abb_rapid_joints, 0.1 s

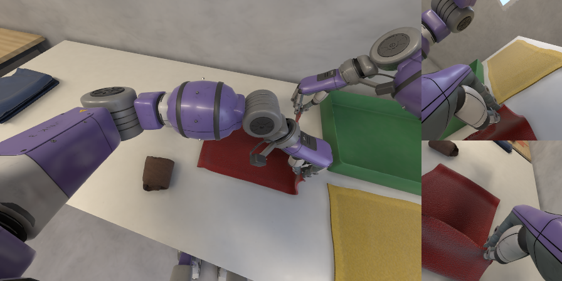R joints 90 57 -61 84 102 -72 -53, 534 -258 117, -1 -5 -100, 29 96 -5, 0, tips 16 42 125, 22 54 127, 2 48 125, -12 47 122. L joints 93 10 -86 106 75 -43 -11, 317 -221 113, -5 -28 -96, 19 94 -28, 0, tips 15 -37 124, 21 -51 126, 5 -52 127, -12 -47 122. Torso joints 417. Base. Head 5 58. Camera 160 6 484, 53 5 -85, 9 -100 0
T_ROB_R: MoveAbsJ [89.9,57.0,-61.1,84.4,101.8,-72.2,-53.3], vmax, fine, tool0;
T_ROB_R: g_MoveTo 0.0;
T_ROB_R: Set_thumb [15.7,42.1,125.0];
T_ROB_R: Set_index [21.7,53.9,126.7];
T_ROB_R: Set_middle [2.5,47.9,124.5];
T_ROB_R: Set_ring [-12.3,47.1,121.7];
T_ROB_L: MoveAbsJ [92.6,9.8,-85.9,105.7,75.0,-43.3,-10.8], vmax, fine, tool0;
T_ROB_L: g_MoveTo 0.0;
T_ROB_L: Set_thumb [14.7,-36.6,124.5];
T_ROB_L: Set_index [21.1,-50.9,125.8];
T_ROB_L: Set_middle [4.6,-51.9,127.4];
T_ROB_L: Set_ring [-12.1,-47.1,122.1];
Set_torso [417.5];
Set_base [0.0,0.0,0.0];
Set_head [5.1,58.0];

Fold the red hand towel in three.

T_ROB_R: MoveAbsJ [91.5,52.8,-64.0,84.7,95.5,-72.9,-47.8], vmax, fine, tool0;
T_ROB_R: Set_thumb [21.4,83.7,99.6];
T_ROB_R: Set_index [18.5,24.2,111.4];
T_ROB_R: Set_middle [5.5,37.3,117.9];
T_ROB_R: Set_ring [-12.3,47.4,121.7];
T_ROB_L: MoveAbsJ [89.9,14.4,-85.9,107.3,76.9,-40.3,-16.0], vmax, fine, tool0;
T_ROB_L: Set_thumb [20.6,-78.2,101.4];
T_ROB_L: Set_index [18.4,-26.1,112.5];
T_ROB_L: Set_middle [5.3,-34.9,118.0];
T_ROB_L: Set_ring [-12.0,-47.4,122.0];
Set_base [-0.1,0.0,0.0];
